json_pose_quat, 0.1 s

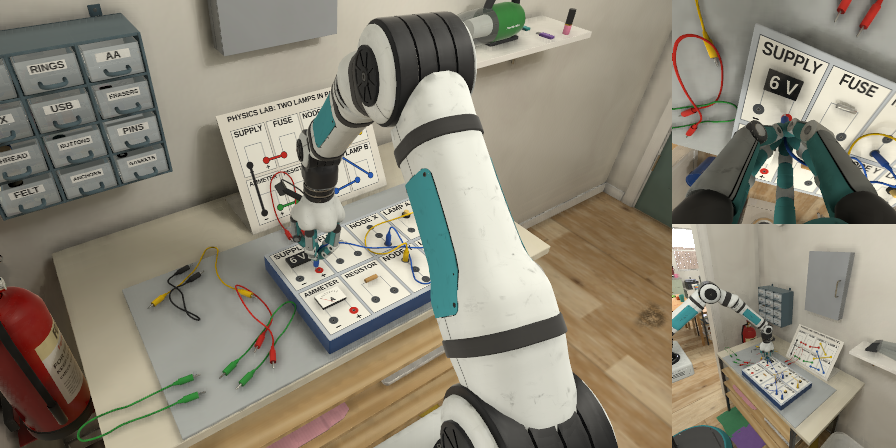R 637 -116 108, 2 3 -100, -54 -84 -4, 1, tips 0 -8 146, 8 -3 146, 5 8 147, -3 8 147, -8 -2 147. Base. Camera -35 255 811, 66 -41 -63, -52 -85 1
{"arm": {"position": [0.637, -0.116, 0.108], "rotation": [0.018, -0.960, 0.280, -0.006], "gripper": 0.001, "thumb": [0.000, -0.008, 0.146], "index": [0.008, -0.003, 0.146], "middle": [0.005, 0.008, 0.147], "ring": [-0.003, 0.008, 0.147], "little": [-0.008, -0.002, 0.147]}, "base": [0.000, 0.000, 0.000]}

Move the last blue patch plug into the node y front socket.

{"arm": {"position": [0.632, -0.124, 0.127], "rotation": [0.018, -0.960, 0.280, -0.004], "gripper": 0.000, "thumb": [0.000, 0.002, 0.140], "index": [-0.007, 0.003, 0.136], "middle": [-0.006, -0.004, 0.137], "ring": [0.002, -0.003, 0.139], "little": [-0.003, -0.001, 0.144]}}
